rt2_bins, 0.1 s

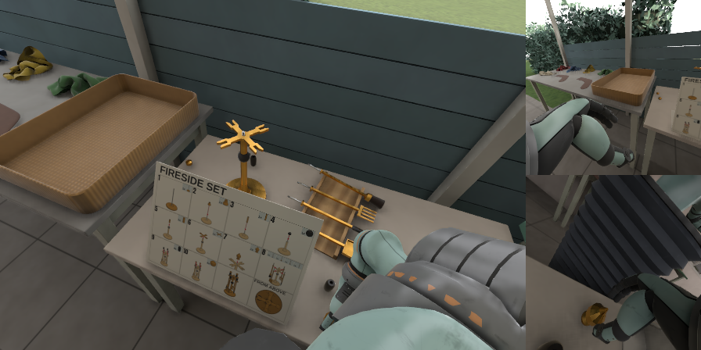R 90 -301 67, 0 0 -100, -14 99 0, 46, tips 13 10 104, 20 68 105, 5 69 105. L 458 358 322, -11 -64 -76, -99 17 0, 46, tips 13 -10 105, 18 -68 105, 3 -69 105. Base. Head -39 44. Camera 95 -51 701, 51 -46 -73, -63 -78 5

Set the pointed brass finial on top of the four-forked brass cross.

0 128 128 121 128 128 128 131 128 133 128 128 126 128 128 126 128 128 128 128 128 128 128 107 128 128 128 128 128 128 128 128 128 128 128 128 128 128
